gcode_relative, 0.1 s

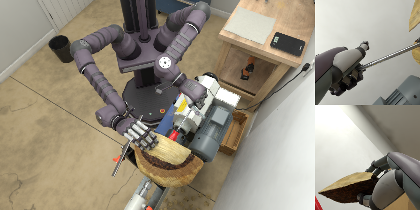R 866 -130 1337, 78 58 -22, 14 17 97, 26, tips 14 20 139, 22 63 141, 4 60 141, -13 55 136, -28 57 121. L 759 103 1271, 38 39 -84, -74 -41 -53, 0, tips 59 -114 86, 22 -40 57, 5 -38 54, -12 -35 47, -29 -39 49. Camera 1102 -148 2053, -47 9 -88, 24 97 -3

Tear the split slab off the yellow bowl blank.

T1 G91 G1 X-8.3 Y-9.3 Z7.5 A0.1 B-0.3 C0.0 S11.6
T2 G91 G1 X0.7 Y-1.3 Z0.6 A-1.5 B-1.4 C-0.6 S0.0
